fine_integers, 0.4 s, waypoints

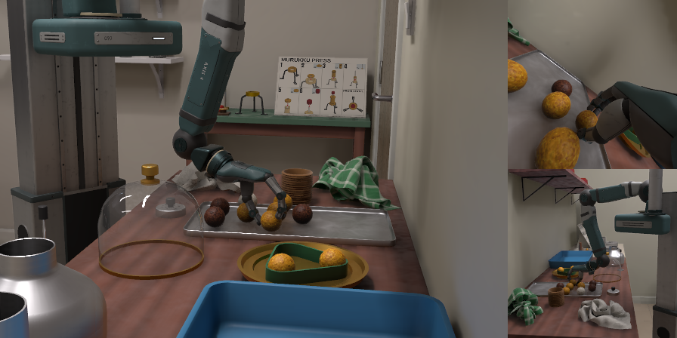R 481 146 38, 40 13 -91, 87 27 42, 38, tips 15 20 125, 21 72 126, 4 73 126. Camera 1352 -769 419, -69 69 -22, 70 71 1
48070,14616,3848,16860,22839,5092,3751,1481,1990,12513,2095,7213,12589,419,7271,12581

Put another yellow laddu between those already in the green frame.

48147,14560,5206,16870,22831,5078,2103,1523,3001,12273,2101,6627,12439,415,6909,12430
